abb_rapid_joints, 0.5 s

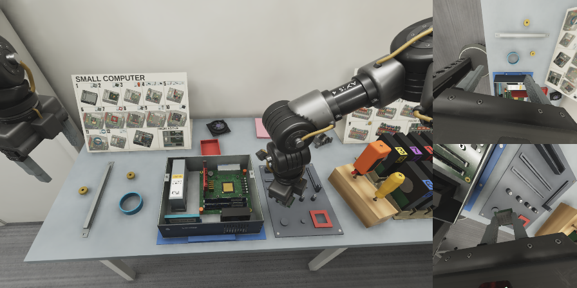R joints 102 18 -123 121 -72 -4 -39, 423 -222 100, 1 -23 -97, 75 -64 16, 29. L joints 134 44 -122 125 -73 25 -117, 430 311 306, 0 0 -100, 97 -23 0, 87. Torso joints 783. Base. Head -3 47. Camera 130 -4 653, 68 -4 -73, -5 -100 0
T_ROB_R: MoveAbsJ [101.7,18.4,-123.5,121.3,-72.2,-3.6,-39.4], vmax, fine, tool0;
T_ROB_R: g_MoveTo 28.7;
T_ROB_L: MoveAbsJ [134.2,44.1,-122.0,125.3,-73.1,25.2,-117.2], vmax, fine, tool0;
T_ROB_L: g_MoveTo 87.3;
Set_torso [783.0];
Set_base [0.0,0.0,0.0];
Set_head [-2.9,47.0];

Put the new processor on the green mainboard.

T_ROB_R: MoveAbsJ [106.1,14.6,-119.8,114.1,-69.0,4.8,7.2], vmax, fine, tool0;
T_ROB_R: g_MoveTo 20.9;
T_ROB_L: MoveAbsJ [134.4,44.1,-121.9,125.1,-73.2,25.6,-117.2], vmax, fine, tool0;
Set_torso [780.9];
Set_head [-2.8,47.0];
